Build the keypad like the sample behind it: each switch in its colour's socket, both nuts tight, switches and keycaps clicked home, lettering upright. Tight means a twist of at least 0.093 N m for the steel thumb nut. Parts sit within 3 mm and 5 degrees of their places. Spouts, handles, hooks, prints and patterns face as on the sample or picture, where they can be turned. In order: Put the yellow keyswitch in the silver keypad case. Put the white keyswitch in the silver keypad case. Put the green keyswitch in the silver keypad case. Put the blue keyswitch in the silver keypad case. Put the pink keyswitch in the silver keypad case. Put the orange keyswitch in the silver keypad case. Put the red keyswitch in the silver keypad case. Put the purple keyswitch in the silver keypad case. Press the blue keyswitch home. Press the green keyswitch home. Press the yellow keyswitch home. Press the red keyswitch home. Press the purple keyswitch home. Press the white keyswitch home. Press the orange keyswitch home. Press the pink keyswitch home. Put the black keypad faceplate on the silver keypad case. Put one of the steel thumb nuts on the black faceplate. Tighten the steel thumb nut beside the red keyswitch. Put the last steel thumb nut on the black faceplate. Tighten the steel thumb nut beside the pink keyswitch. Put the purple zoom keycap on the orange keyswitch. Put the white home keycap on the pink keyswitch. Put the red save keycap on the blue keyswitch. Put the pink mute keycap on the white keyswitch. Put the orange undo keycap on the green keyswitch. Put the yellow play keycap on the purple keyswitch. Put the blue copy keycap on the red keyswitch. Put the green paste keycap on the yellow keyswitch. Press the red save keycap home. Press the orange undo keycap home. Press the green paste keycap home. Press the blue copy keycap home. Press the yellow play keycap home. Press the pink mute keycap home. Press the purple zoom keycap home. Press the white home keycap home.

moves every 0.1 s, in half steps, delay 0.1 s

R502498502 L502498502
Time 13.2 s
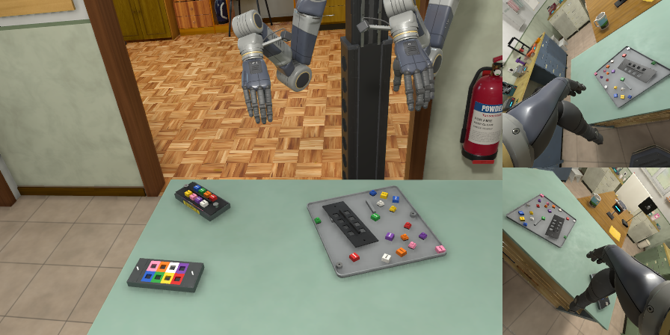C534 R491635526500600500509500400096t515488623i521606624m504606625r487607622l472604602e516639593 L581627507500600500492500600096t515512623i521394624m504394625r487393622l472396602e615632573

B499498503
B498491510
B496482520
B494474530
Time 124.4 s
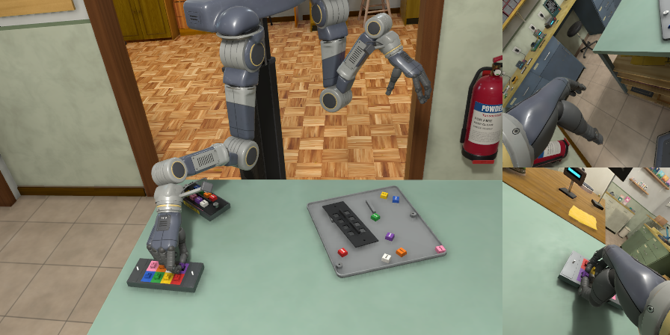C534 R432688431507597478480480404004t518533606i518559608m506545563r490543556l478542551e468671530 L602658569500600500427500569096t515512623i521394624m504394625r487393622l472396602e553673610

R502498502503502518500
R502498502503502512500
hold
hold
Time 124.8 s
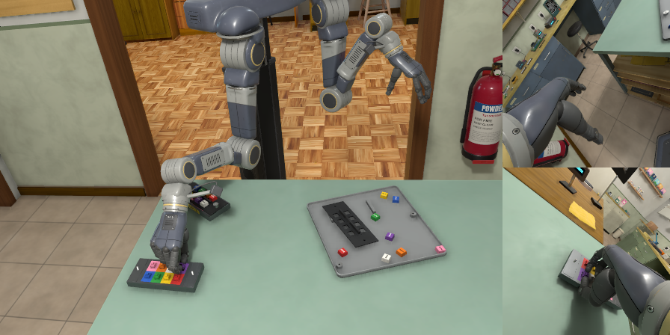C534 R432688431496598481481480404004t518533606i518559608m506545563r490543556l478542551e469671530 L602658569500600500427500569096t515512623i521394624m504394625r487393622l472396602e553673610

hold
Rt500503498i501497498
Rt500500501i500499500
Rt500498500i500502500
Rt500497500i499503500
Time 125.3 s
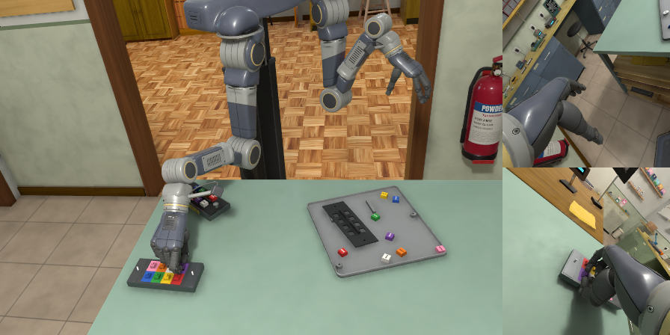C534 R432688431496598481481480404004t518533607i519559608m506545563r490543556l478542551e469671530 L602658569500600500427500569096t515512623i521394624m504394625r487393622l472396602e553673610

Rt500496500i499506500m500499502r500499501l500499501
Rm500499505r500499502l500500503
Rm500500506r500498506l500499504
Rm500500506r500499504
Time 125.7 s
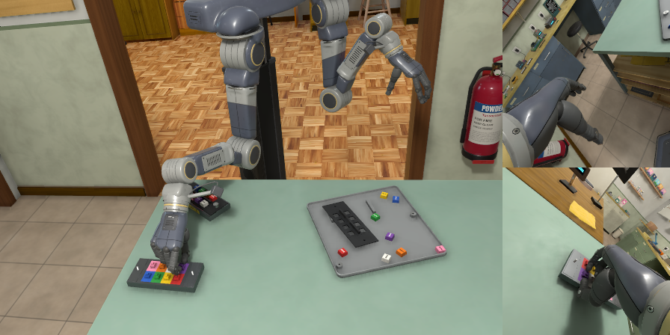C534 R432688431496598481481480404010t518529607i518564608m506544567r490542558l478541554e469671530 L602658569500600500427500569096t515512623i521394624m504394625r487393622l472396602e553673610

Rm500499505
Rr500500502l500500502
hold
Rm500500501r500500502
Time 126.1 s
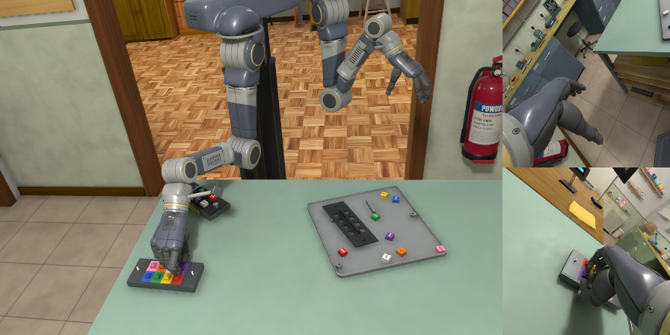C534 R432688431496598481481480404010t518529607i518565608m506543572r490541563l478541557e469671530 L602658569500600500427500569096t515512623i521394624m504394625r487393622l472396602e553673610

Rr500500502
R500494502l501499501
R500486502r500499501
R494468502m500500501r500499501
R486448503r500499501l500500501
